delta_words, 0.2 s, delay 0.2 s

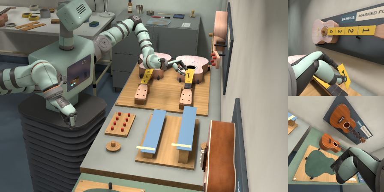R -238 647 931, 0 100 0, 76 0 -65, 0, tips 17 37 67, 15 39 104, 5 37 62. L 244 778 1669, 74 50 -45, -62 27 -73, 14, tips 15 -14 105, 14 -44 105, 5 -38 54. Base. Camera 934, 1 49 87, 100 -2 0

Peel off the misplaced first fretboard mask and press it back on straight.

R right 0t500500500i500502501m500500500 L left 1 down 1 away 3 tipaway 1 ccw 1 close 1t500501500i500500500 B500500500
